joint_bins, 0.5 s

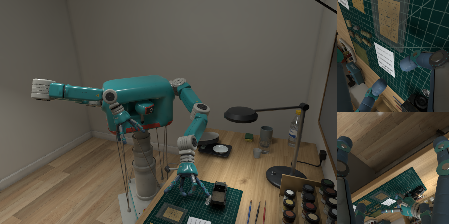R joints 109 67 -87 131 97 -57 31, 383 -115 190, 21 32 -92, 50 77 39, 126, tips 0 -72 123, 72 0 123, 0 72 123, -72 0 123. L joints 78 18 -63 48 -128 42 -120, 731 33 52, 66 -30 -69, -75 -24 -62, 29, tips 0 21 111, 94 0 111, 0 -21 111, -96 0 108. Torso joints 331. Camera 1367 -229 666, -89 28 -35, 32 95 -5

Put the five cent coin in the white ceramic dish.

128 128 128 127 128 128 128 255 128 128 128 128 128 128 128 128 128 128 128 128 126 121 127 113 132 119 120 58 128 128 128 128 128 128 128 128 128 129 128 129 128
